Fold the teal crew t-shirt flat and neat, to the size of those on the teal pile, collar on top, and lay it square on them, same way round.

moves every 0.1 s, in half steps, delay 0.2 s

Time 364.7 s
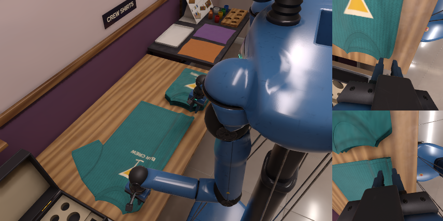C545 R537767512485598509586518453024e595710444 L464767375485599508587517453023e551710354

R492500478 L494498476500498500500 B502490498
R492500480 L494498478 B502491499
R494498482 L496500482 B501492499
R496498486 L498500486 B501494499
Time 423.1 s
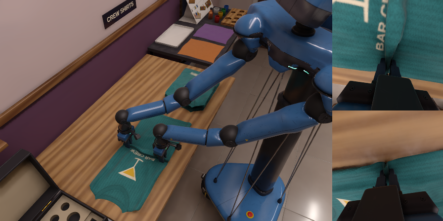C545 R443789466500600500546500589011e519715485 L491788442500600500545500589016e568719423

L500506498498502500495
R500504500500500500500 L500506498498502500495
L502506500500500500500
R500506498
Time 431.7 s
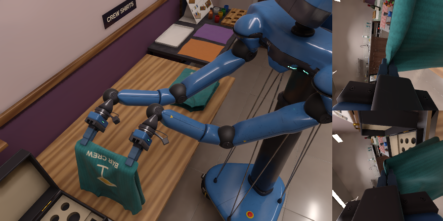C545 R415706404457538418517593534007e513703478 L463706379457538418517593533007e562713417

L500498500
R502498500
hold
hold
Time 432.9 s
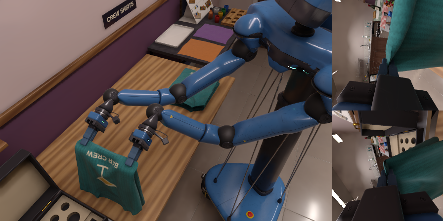C545 R415706404457538418517593534007e513703478 L463706379458537418518593533007e562713417

R508486506500502500500 L506486504
R508486506 L506488504500502502500
R508488506500502500500 L506488502500502502500
R506490506 L506490502
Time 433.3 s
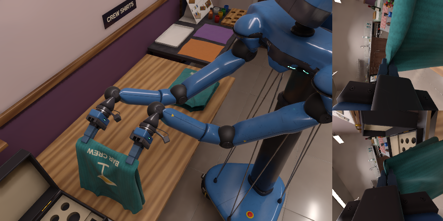C545 R416704406456538418518593533007e514705478 L464704380457538418518593533007e562713417

R506490504 L504490502498502500500
L502494502
L502496502500500500500
L502498500
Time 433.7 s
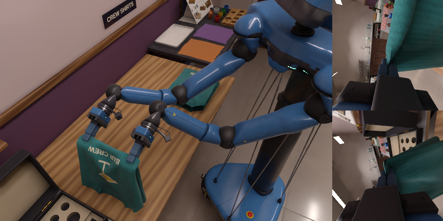C545 R417702407456538419518593533007e515706479 L465702380455537419518593532007e563714418

hold
hold
hold
B498499500
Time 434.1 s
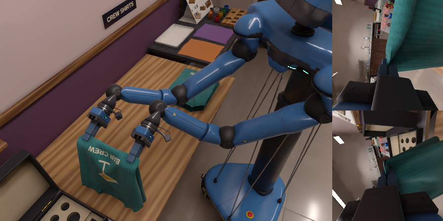C545 R417702407456538419518593533007e515706479 L465702380455538419518593533007e563714418

B495496500
B491493500
B487490500
B482487500
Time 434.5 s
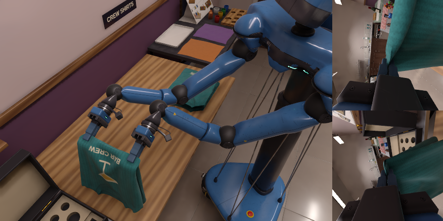C545 R418702408456538419518592533007e516706480 L466702381455538419518593533007e563714419

B478485500
B475482499
B472479499
B469477500
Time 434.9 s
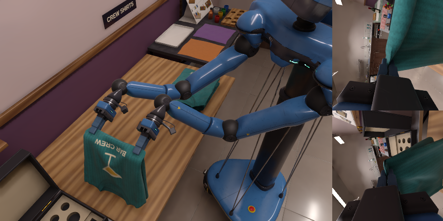C545 R423702417456538419518593533007e520706488 L471702391455538419518593533007e568714427

L500498504 B465475500
B462472500
B460471500
B458470499
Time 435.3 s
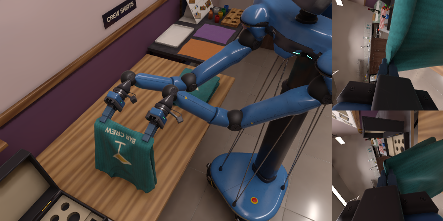C545 R431702433456538419518593533007e528706503 L479703407455538419518593533007e576714442

B455468499
B454466500
B454466500
B453465499
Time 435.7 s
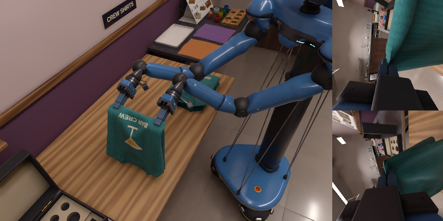C545 R443702455456538419518593533007e539706524 L490702428455538419518593533007e587714463

B452465499
B452465500
B452465500
B452466499
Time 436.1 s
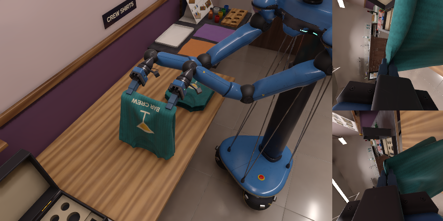C545 R455702479455538419518593533007e552706547 L503702452455537419518593533007e599714486

B453467499
B456467500
B457468500
B459470500
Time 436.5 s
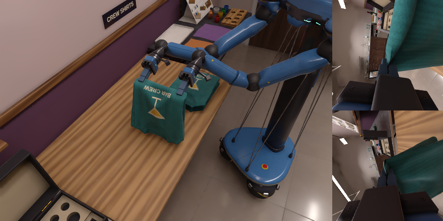C545 R468702502455538419518593533007e564706570 L515702475455537419518593533007e612714509

B461472499
B464474499
B467476500
B470478500
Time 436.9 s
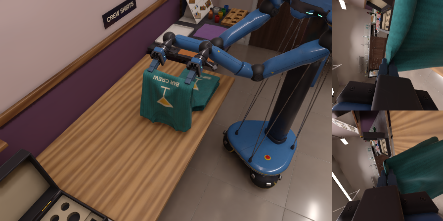C545 R479702522455538419518593533007e575706590 L526702495455537419518593533007e623714529

B474481500
B477483500
B481486500
B485489499
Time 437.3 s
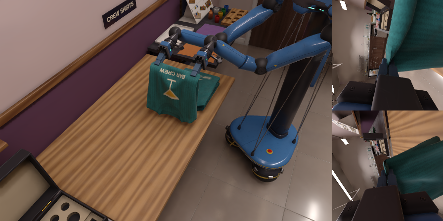C545 R486702536455538419518593533007e583706605 L533702509455537419518593533007e631714544

B489492499
B493495500
B497498501
hold
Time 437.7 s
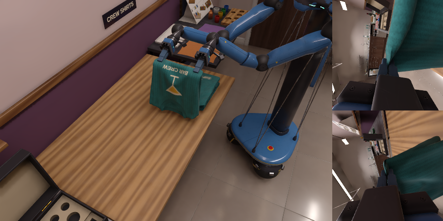C545 R490702543455538419518593533007e588706613 L537702516455537419518593533007e635714552

hold
hold
hold
hold
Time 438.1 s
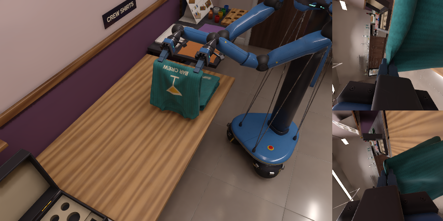C545 R490702542455538419518593533007e588706614 L537702516455538419518593533007e635714552

hold
hold
hold
hold
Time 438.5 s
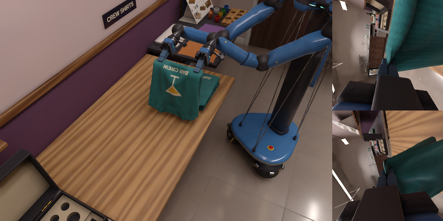C545 R490702543455538419518593533007e588706614 L537702516455537419518593533007e635714552

hold
hold
hold
hold
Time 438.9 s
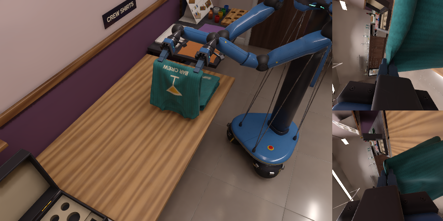C545 R490702542455538419518593533007e588706614 L537702516455538419518593533007e635714552

hold
hold
hold
hold
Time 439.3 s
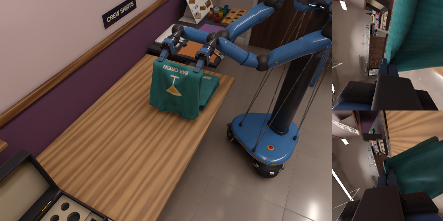C545 R490702542455538419518593533007e588706614 L537702516455538419518593533007e635714552

hold
hold
hold
hold
hold
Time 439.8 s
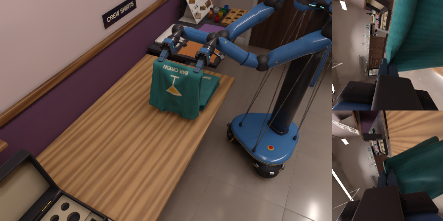C545 R490702542455538419518593533007e588706614 L537702516455538419518593533007e635714552

hold
hold
hold
hold
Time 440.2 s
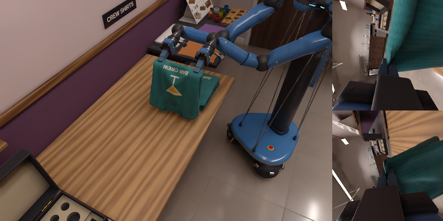C545 R490702542455538419518593533007e588706614 L537702516455538419518593533007e635714552

hold
hold
R506498506 L506498506
R510498512 L510498512
R512500516 L514498516
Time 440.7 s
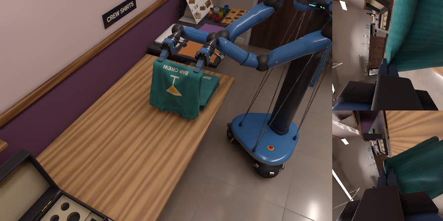C545 R490702543455538419518593533007e588706614 L537702516455538419518593533007e635714552

R514500516 L514500516
R514498516 L514500516500498500500
R514498518498498500500 L516498518
R514500520 L516498520
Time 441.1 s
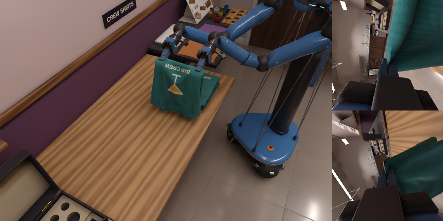C545 R493702546455538419518593533007e590710615 L540702519455538419518593533007e637715554

R516498520 L516498520
R516498520 L516498520498498500500
R516500520 L516500522
R514500520500498500500 L516500522
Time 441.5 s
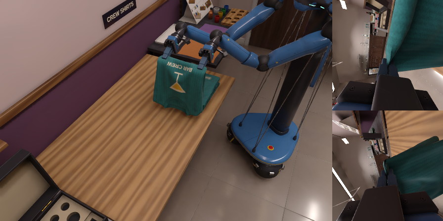C545 R496702550456537419518593533007e591713618 L543702524456538419518593533007e638717556

R514502522502498500500 L516500522500498500500
R512504522502500498500 L514502522502498500500
R512510522502500498500 L512506524504500498500
R514514522504500498500 L514512522504500498500
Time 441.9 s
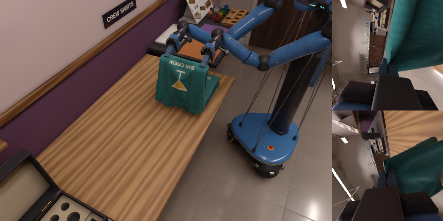C545 R499703555456538419518592534007e593717620 L547703529457538418518593533007e640718558

R514516522 L514516522504500498500
R514516522504498500500 L514518524
R514520522504498498500 L514520524502500498500
R512518522502500498500 L514520522504498498500
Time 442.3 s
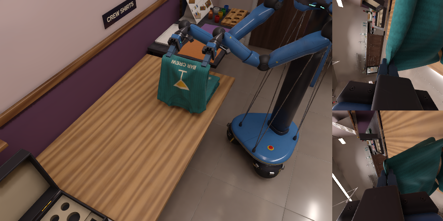C545 R502706560457541420519591536007e595720622 L549706534457541420519591536007e642719561

R512518522504500498500 L512518522504498498500
R512518522504500498500 L512518524504500498500
R512516522504500498500 L514518524504500498500
R512518522504500498500 L514518522504500498500
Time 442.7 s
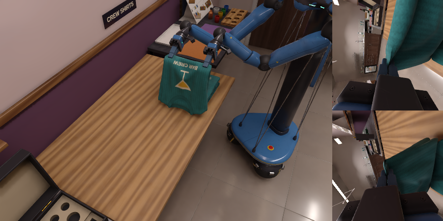C545 R504710565458544421521590539007e597723625 L552710539458544420521590539007e644721563

R512516520504500498500 L512518522504500498500
R512518520 L512518522504500498500
R512518520502500498500 L512518522504500498500
R512518520504500498500 L512518520504500498500
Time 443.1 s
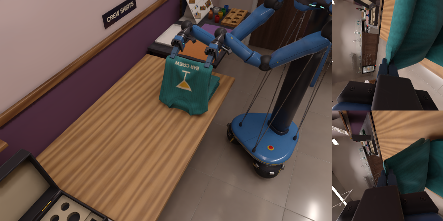C545 R507715569459547422522588542007e600726627 L555714544459547422522588542007e646722564

R510516520504498498500 L512518520504500498500
R510518518504498498500 L510516520
R510516518504500498500 L510516518504500498500
R510516518 L510518516
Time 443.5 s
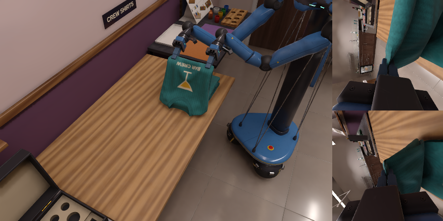C545 R509719574460550423523587544007e602728629 L557719548460550423523587544007e648724566

R510516516502500498500 L510516518504500498500
R508516516504500498500 L510516518
R508514514504500498500 L508514516502500498500
R508512514 L506514512502500498500
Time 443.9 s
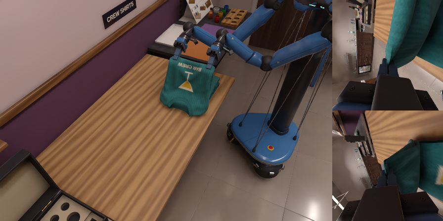C545 R511723578460552425525585546007e604730631 L559723552460553425525585547007e649725567

R506512512502500498500 L506514512504500500500
R506512512 L508514512
R506512512502500500500 L508512512502500498500
R506512510502500500500 L506510510
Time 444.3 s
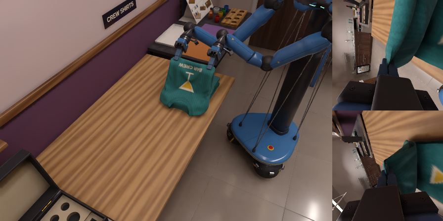C545 R513726581461554426526584548007e605732632 L561726555461554426525584548007e650726568

R504510508502500498500 L504508510502500498500
hold
R502500502
R502498500
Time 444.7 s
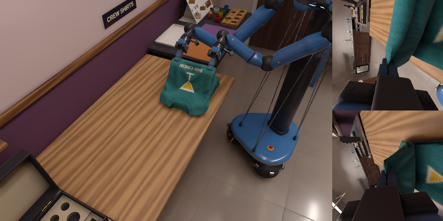C545 R514728583462556426526583549007e607733633 L562728558461556426526583549007e651726569

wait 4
L502500500
hold
L500500500
R500500498 L498498498 B499499500
R498500494 L498498494 B498498500
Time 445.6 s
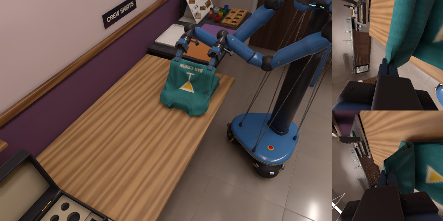C545 R514728583462556426526583549007e607733633 L562728558461556427526583549007e651726569

R496498492 L498500492 B497497500
R496498490 L498500490 B496496500
R496498488 L496498486 B495495500
R496498484 L494498484 B494494500
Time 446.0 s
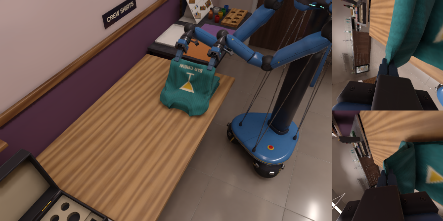C545 R514728583462556426526583549007e607732633 L562728557461556427526583549007e651726569

R494498482 L494498482 B493493500
R492500480 L494498480 B492493500
R492498478 L492500478 B491492500
R492498476 L492500476 B490491500
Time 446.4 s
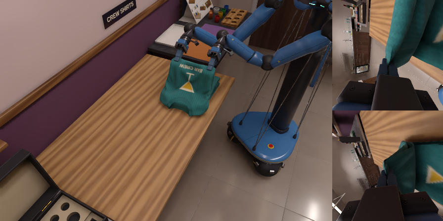C545 R513728582462556426526583549007e607731635 L562728557461556427527583549007e652726571

R492498474 L492498474 B490490500
R490498474 L490498474 B490490499
R490500472 L488500472 B489490499
R488500470 L488500470 B488489500
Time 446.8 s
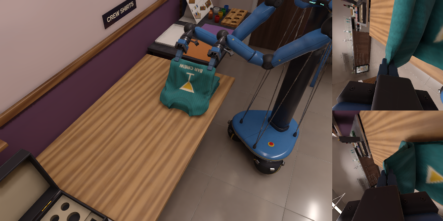C545 R514728582462556426526583549007e607730638 L562728557462556426526583549007e653726574

R490498470 L490498470 B488489500
R490496472 L490498472500500502500 B488489500
R488498470 L490498470 B488489500
R490498470 L490500470 B489489500
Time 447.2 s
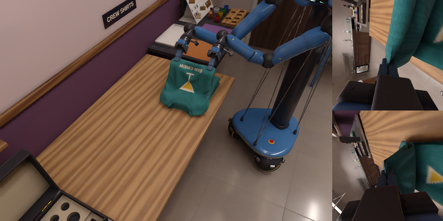C545 R513729583462556426526583549007e608727641 L562728557461556427527583549007e654726577

R490500472 L488500470 B489489499
R488498470 L488498470 B489489499
R490498472 L490498472 B489490500
R490498474 L492498474 B490490500
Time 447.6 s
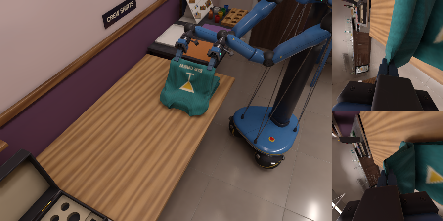C545 R513728583461556426526583549007e608724645 L561728557461556427526583549007e656726581

R492498474 L492500476 B490491500
R492498478 L492500476 B491491500
R492500480 L492500478 B492492500
R492498482 L492498482 B493493500
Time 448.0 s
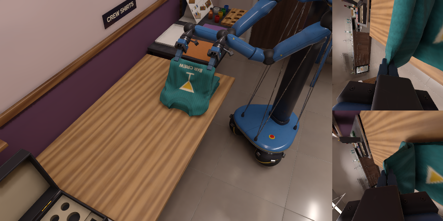C545 R513728583461556426526583549007e609721648 L561728557461555427526583549007e657725584

R494500482 L494498484 B493494500
R496498484 L496498484 B494494500
R498498488 L496498488 B495496500
R496498492 L496500492 B496497500
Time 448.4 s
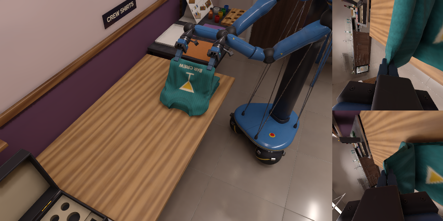C545 R513728583461556426527583549007e609718650 L561728558461556427526583549007e658725586

R498500494 L498500494 B498498500
R500500496 L500500496 B499498500
hold
hold
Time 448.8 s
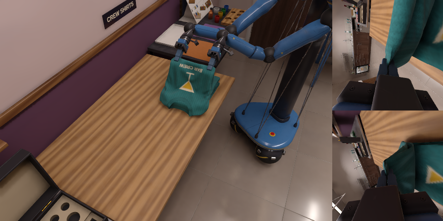C545 R513728583461556426526583549007e609717651 L562728558461555427526583549007e658724588

hold
hold
hold
hold
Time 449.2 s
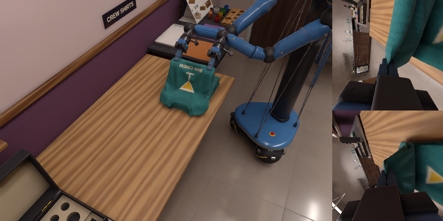C545 R513728583461556426526583549007e609717651 L561728558461555427526583549007e658724588

R502504506 L502504506
R506508510 L506508510
R508512514502500500500 L508512514502500498500
R508512514 L508512516
R508512516502500498500 L510514516502500500500
